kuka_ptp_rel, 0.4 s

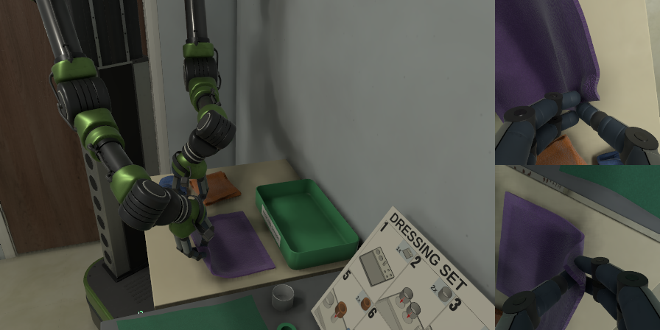R joints 7 29 52 55 -95 75, 615 -161 913, -2 29 -96, 8 -95 -29, 0, tips 0 -5 146, 12 5 147, -12 5 147. L joints -30 17 75 39 -104 77, 451 -71 913, -1 1 -100, -75 -66 0, 0, tips 0 7 144, 12 -6 146, -12 -5 146. Torso joints 767. Base. Camera 1216 -578 1564, -63 59 -50, 67 74 2

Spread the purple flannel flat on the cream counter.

R: PTP_REL {A1 4.39, A2 4.35, A3 -16.77, A4 -0.21, A5 4.14, A6 -14.31}
L: PTP_REL {A1 -5.44, A2 5.73, A3 -16.56, A4 -4.46, A5 2.81, A6 -14.86}
